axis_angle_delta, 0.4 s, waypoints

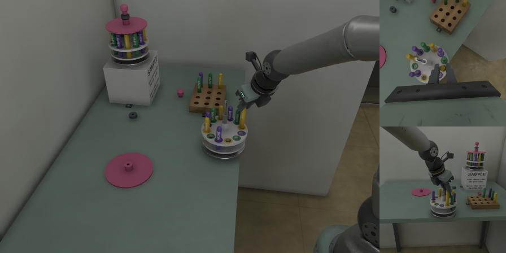R 352 -386 161, 32 -39 -87, -77 -64 0, 15. Base. Camera 378 486 767, 13 -77 -62, -99 -15 -2

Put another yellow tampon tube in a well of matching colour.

position: 0.0 0.0 -2.3; gripper: 1.4
